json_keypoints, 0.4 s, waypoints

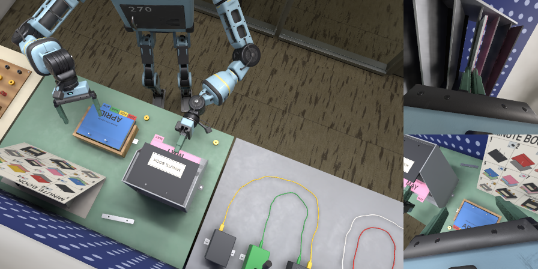R 594 -223 318, 57 15 -81, 26 -96 0, 110. L 679 112 180, 93 -38 -1, 1 -1 100, 4. Base. Camera 996 189 1324, -32 2 -95, 0 100 2
{"right": {"points": [525.5, -241.0, 414.6, 576.9, -159.8, 317.7, 611.0, -285.3, 317.9]}, "left": {"points": [568.2, 157.5, 182.0, 679.5, 112.2, 192.2, 679.2, 112.5, 168.3]}, "base": [0.0, 0.0, 0.000]}

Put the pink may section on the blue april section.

{"right": {"points": [525.5, -240.8, 414.4, 576.9, -159.6, 317.5, 611.1, -285.0, 317.7]}, "left": {"points": [433.6, 204.3, 193.7, 545.0, 159.1, 201.9, 544.7, 159.4, 181.8]}, "base": [0.1, 0.1, 0.000]}
